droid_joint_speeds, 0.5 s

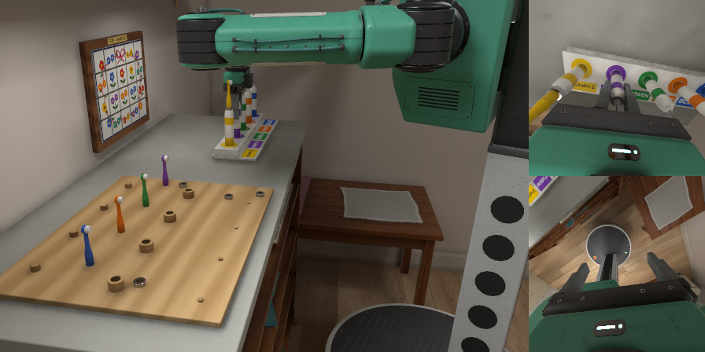R joints 117 46 -75 138 -52 97 -83, 302 -158 336, 0 0 -100, 0 -100 0, 110. L joints 87 32 -93 99 87 -86 90, 588 110 97, 1 0 -100, 38 -92 0, 23. Torso joints 649. Base. Camera -154 1152 426, 49 -79 -38, -85 -53 2

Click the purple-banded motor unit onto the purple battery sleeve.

[-0.01, 0.00, -0.01, 0.00, -0.01, 0.00, -0.01, 0.00, -0.02, -0.01, -0.04, -0.02, -0.02, 0.05, -0.01, 1.00, 0.002, 0.000, 0.000, 0.000]
